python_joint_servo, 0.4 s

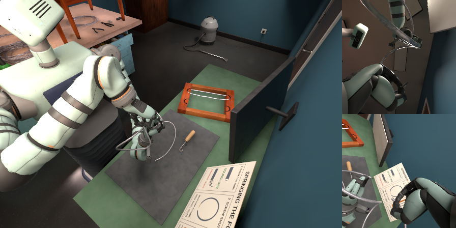R joints 100 33 -49 93 113 -125 94, 491 12 424, -5 -12 -99, 92 39 -10, 0, tips 15 31 92, 16 42 92, 6 38 53. L joints 34 2 -34 81 7 113 -116, 483 116 350, 61 64 47, 55 9 -83, 0, tips 15 -31 90, 16 -42 91, 6 -38 53. Torso joints 261. Base. Camera 725 -188 834, -37 54 -76, 82 57 1
right.servo_j([1.743, 0.572, -0.862, 1.620, 1.980, -2.186, 1.648])
right.gripper.move(0.000)
right.move_thumb(0.015, 0.031, 0.092)
right.move_index(0.016, 0.042, 0.092)
right.move_middle(0.006, 0.038, 0.053)
left.servo_j([0.594, 0.029, -0.592, 1.408, 0.114, 1.966, -2.028])
left.gripper.move(0.000)
left.move_thumb(0.015, -0.031, 0.090)
left.move_index(0.016, -0.042, 0.091)
left.move_middle(0.006, -0.038, 0.053)
torso.move(0.261)
base.move(0.000, 0.000, 0.000)

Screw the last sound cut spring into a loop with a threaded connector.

right.servo_j([1.736, 0.558, -0.894, 1.561, 2.070, -2.233, 1.670])
right.move_thumb(0.017, 0.045, 0.084)
right.move_index(0.019, 0.029, 0.081)
left.servo_j([0.583, 0.054, -0.660, 1.442, 0.184, 1.985, -1.971])
left.move_thumb(0.017, -0.044, 0.082)
left.move_index(0.018, -0.033, 0.086)
